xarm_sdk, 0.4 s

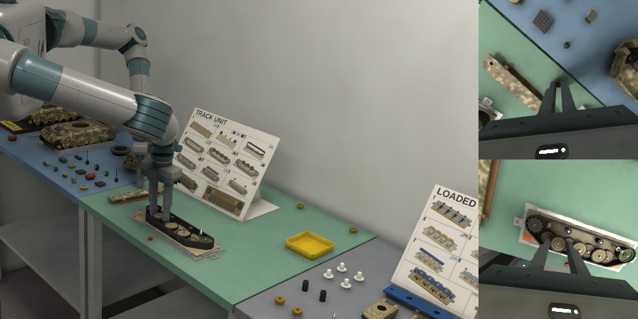R 479 72 846, 0 0 -100, 83 -56 0, 42. L 360 368 815, 0 0 -100, -10 100 0, 13. Base. Camera 731 -1581 1658, -1 94 -35, 100 4 8
right.set_servo_cartesian([479.2, 72.4, 845.6, -179.8, 0.0, 56.2])
right.set_gripper_position(282)
left.set_servo_cartesian([360.3, 367.9, 814.9, 179.9, -0.2, -174.3])
left.set_gripper_position(86)
base.move(0.0, 0.0, 0.0)

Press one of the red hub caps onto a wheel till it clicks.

right.set_servo_cartesian([479.5, 72.8, 838.5, -179.7, 0.1, 56.2])
right.set_gripper_position(382)
left.set_servo_cartesian([360.4, 367.7, 837.4, 179.9, -0.2, -174.3])
left.set_gripper_position(0)
base.move(0.0, 0.1, 0.0)
